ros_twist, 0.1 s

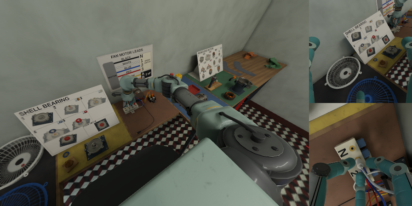R 660 -161 72, 22 8 -97, 59 -80 7, 22, tips 0 -19 147, 17 9 146, -17 10 147. L 283 510 375, 80 -54 -25, -50 -84 21, 142, tips 0 82 147, 71 -41 147, -71 -41 147. Base. Head -33 48. Camera 91 -42 676, 57 -37 -74, -54 -84 0

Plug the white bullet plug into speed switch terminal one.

right_twist: {linear: {x: 0.005, y: -0.001, z: 0.000}, angular: {x: 0.02, y: 0.44, z: -0.27}}
right_gripper: {position: 0.022}
right_thumb: {thumb_x: 0.000, thumb_y: 0.000, thumb_z: 0.000}
right_index: {index_x: 0.000, index_y: 0.000, index_z: 0.000}
right_middle: {middle_x: 0.000, middle_y: 0.000, middle_z: 0.000}
left_twist: {linear: {x: 0.000, y: 0.000, z: 0.000}, angular: {x: 0.00, y: 0.00, z: 0.00}}
left_gripper: {position: 0.142}
left_thumb: {thumb_x: 0.000, thumb_y: 0.000, thumb_z: 0.000}
left_index: {index_x: 0.000, index_y: 0.000, index_z: 0.000}
left_middle: {middle_x: 0.000, middle_y: 0.000, middle_z: 0.000}
cmd_vel: {linear: {x: 0.000, y: 0.000}, angular: {z: 0.00}}
head: {pan: 0.00, tilt: 0.00}
